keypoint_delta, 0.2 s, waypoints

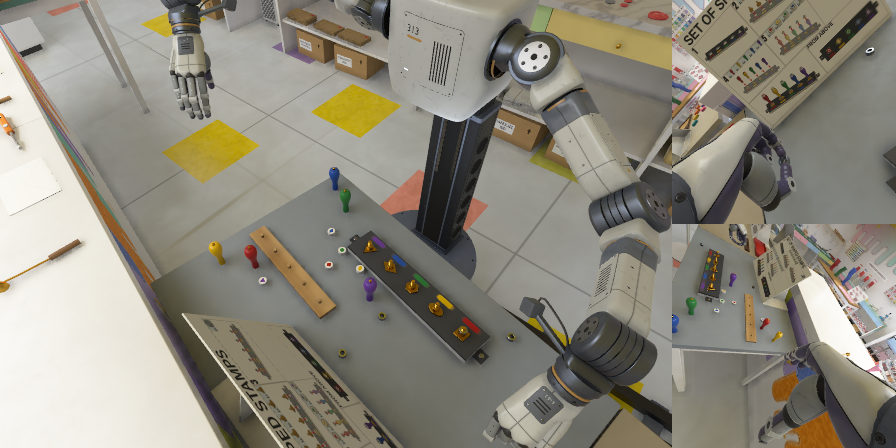R -327 525 826, 0 100 0, 7 0 -100, 96, tips 15 -12 123, 21 106 124, 4 106 125, -13 107 122, -28 104 102. L 236 716 161, 0 100 -1, 84 0 55, 3, tips 18 -33 106, 18 -58 108, 6 -44 65, -10 -41 58, -21 -41 53. Base. Camera 1638, -4 77 63, 100 5 0

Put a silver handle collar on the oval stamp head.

R500500500r500500500 L486495547496500499504500504t500498498i501505498m500499499r500500500l500500500 B500500500
